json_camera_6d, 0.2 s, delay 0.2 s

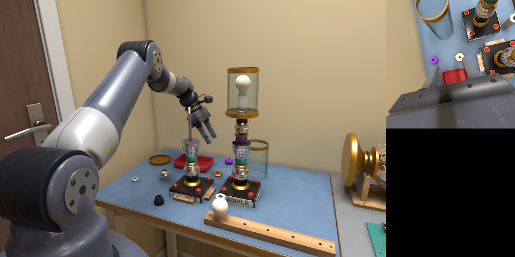R 71 37 950, 50 86 7, -38 29 -88, 56. Base. Camera 458, -4 -96 -29
{"arm": {"position": [0.071, 0.037, 0.950], "rotation": [0.778, -0.412, -0.474, -0.381, 0.289, -0.878], "gripper": 0.056}, "base": [0.000, 0.000, 0.000]}

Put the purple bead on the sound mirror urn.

{"arm": {"position": [0.121, 0.079, 1.018], "rotation": [0.704, -0.677, -0.215, -0.003, 0.300, -0.954], "gripper": 0.056}, "base": [0.000, 0.000, 0.000]}
